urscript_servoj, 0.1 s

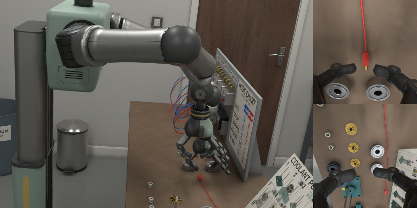R joints 108 40 -121 118 -67 0 162, 470 -206 203, 4 -2 -100, 100 5 4, 26, tips 0 -23 129, 23 103 129, 0 21 130, -23 100 131. L joints 79 4 -111 70 -65 -6 157, 539 0 42, 4 1 -100, -100 1 -4, 26, tips 0 23 129, 23 -102 130, 0 -21 130, -23 -102 129. Torso joints 887. Base. Camera 247 -1399 818, 6 94 -34, 100 -3 9
servoj([1.8792, 0.6976, -2.1051, 2.0516, -1.1748, 0.0076, 2.8230]) # right
rq_move(202) # right
set_thumb([0.000, -0.023, 0.129]) # right
set_index([0.023, 0.103, 0.129]) # right
set_middle([0.000, 0.021, 0.130]) # right
set_ring([-0.023, 0.100, 0.131]) # right
servoj([1.3711, 0.0627, -1.9412, 1.2151, -1.1360, -0.0998, 2.7370]) # left
rq_move(202) # left
set_thumb([0.000, 0.023, 0.129]) # left
set_index([0.023, -0.102, 0.130]) # left
set_middle([0.000, -0.021, 0.130]) # left
set_ring([-0.023, -0.102, 0.129]) # left
set_torso([0.887])
set_base([0.000, 0.000, 0.0000])

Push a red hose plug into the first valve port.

set_thumb([0.000, -0.024, 0.128]) # right
set_ring([-0.023, 0.104, 0.128]) # right
servoj([1.3685, 0.0600, -1.9421, 1.2095, -1.1347, -0.0999, 2.7385]) # left
set_thumb([0.000, 0.023, 0.128]) # left
set_index([0.023, -0.104, 0.128]) # left
